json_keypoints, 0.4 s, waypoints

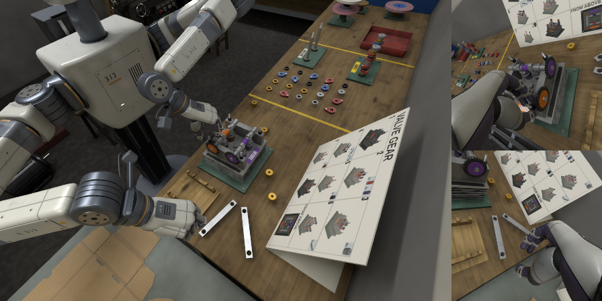R 559 -214 136, 0 -1 -100, 76 65 -1, 28, tips 15 26 124, 23 68 125, 6 69 125, -10 40 66, -21 39 60. L 437 21 146, 0 0 -100, -70 -71 0, 13, tips 15 -33 125, 24 -61 126, 7 -61 125, -10 -41 63, -22 -39 58. Camera 766 -271 657, -40 44 -80, 80 60 -6
{"right": {"points": [559.6, -213.3, 255.8, 541.2, -229.5, 135.9, 577.7, -198.8, 135.6], "thumb": [15.1, 25.6, 124.3], "index": [23.5, 67.9, 125.3], "middle": [6.4, 68.6, 125.3], "ring": [-9.8, 40.0, 65.8], "little": [-21.2, 39.3, 59.7]}, "left": {"points": [437.1, 21.4, 265.9, 425.8, 9.3, 145.9, 449.0, 32.7, 145.9], "thumb": [14.7, -32.8, 124.5], "index": [23.9, -61.1, 125.6], "middle": [6.6, -60.5, 125.2], "ring": [-9.6, -40.8, 63.3], "little": [-21.6, -39.3, 58.0]}}

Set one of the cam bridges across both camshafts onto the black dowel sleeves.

{"right": {"points": [593.4, -175.1, 255.8, 575.0, -191.3, 135.9, 611.4, -160.6, 135.6], "thumb": [15.3, 25.6, 124.3], "index": [23.5, 68.0, 125.3], "middle": [6.4, 68.7, 125.3], "ring": [-9.8, 40.1, 65.5], "little": [-21.6, 38.7, 59.3]}, "left": {"points": [437.6, 27.0, 277.9, 426.3, 14.7, 157.9, 450.1, 38.5, 157.9], "thumb": [14.7, -32.6, 124.6], "index": [23.9, -60.1, 125.6], "middle": [6.6, -60.3, 125.2], "ring": [-9.6, -40.8, 65.6], "little": [-21.1, -39.0, 59.3]}}
